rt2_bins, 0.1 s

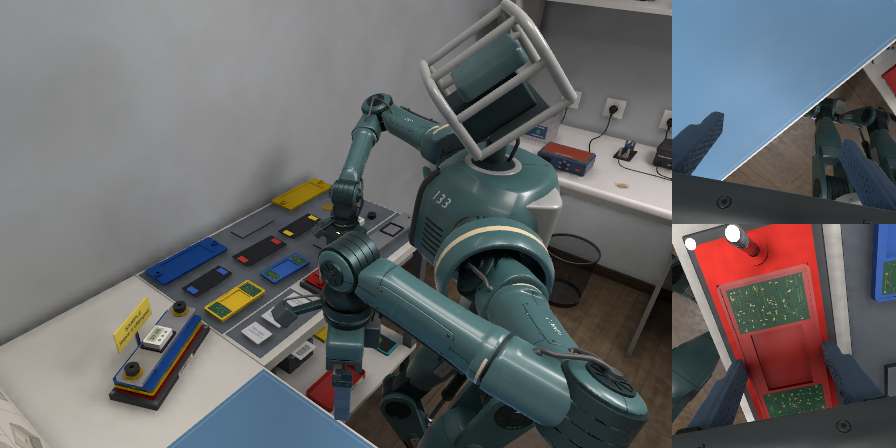R 309 -208 34, 0 -1 -100, 82 -57 0, 72. L 273 370 260, 0 0 -100, 0 -100 0, 110. Base. Camera 254 886 849, 6 -84 -54, -100 -8 2

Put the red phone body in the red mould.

0 128 128 128 128 128 128 54 128 128 128 128 128 128 0 128 128 128
